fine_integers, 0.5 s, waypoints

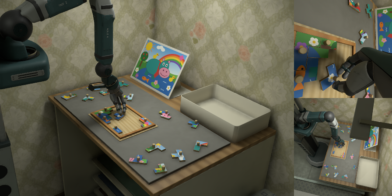R 478 25 46, 6 -47 -88, 64 70 -33, 19, tips 16 29 124, 21 62 125, 4 62 125. Camera -152 -1271 850, 46 77 -45, 86 -50 2
47750,2462,4623,9449,26853,-6409,1858,1574,2853,12447,2089,6240,12486,353,6182,12484

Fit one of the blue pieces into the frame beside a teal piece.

47937,2159,7354,16522,24745,-2950,2746,1524,2510,12397,2089,6806,12482,357,6743,12486
